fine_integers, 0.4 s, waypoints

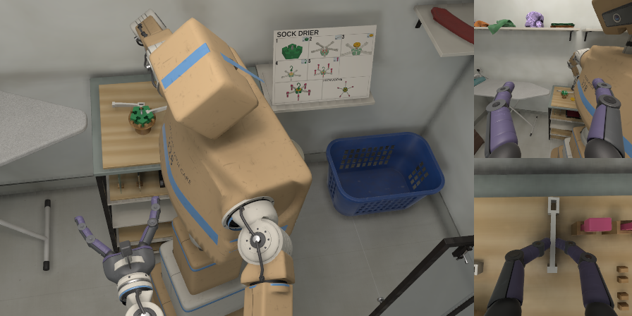R -146 -659 33, -13 -41 -90, -95 30 0, 2, tips 0 -10 145, 0 9 146. L 275 126 672, -12 -99 -7, -99 12 6, 126, tips 0 75 146, 0 -74 147. Base. Camera 343 622 1567, -31 -48 -82, -90 42 9
-14565,-65874,3337,16351,-22298,3695,208,0,-1002,14497,0,866,14588,27503,12612,67159,11999,-12756,10467,12610,0,7457,14601,0,-7410,14652,0,0,0

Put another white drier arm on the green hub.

-11003,-65314,7337,18487,-20863,4122,0,0,430,13764,0,-1339,13383,27510,12666,67133,11989,-12759,10477,12610,0,7458,14600,0,-7410,14652,-5,-10,7
